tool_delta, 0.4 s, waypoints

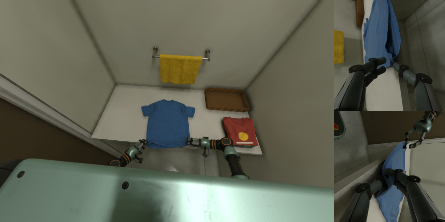R 142 752 231, -88 44 20, -43 -90 10, 0, tips 0 -6 146, 12 1 147, -12 6 148. L -148 755 222, 51 53 68, -22 84 -50, 15, tips 0 17 145, 12 -15 146, -12 -15 146. Base. Head 5 57. Camera 790, 0 84 54, 100 0 0

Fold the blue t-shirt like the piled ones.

R500500500t500531480i500477486m500473485 L501500497500500500520t500510500i500489500m500490500 B500500500
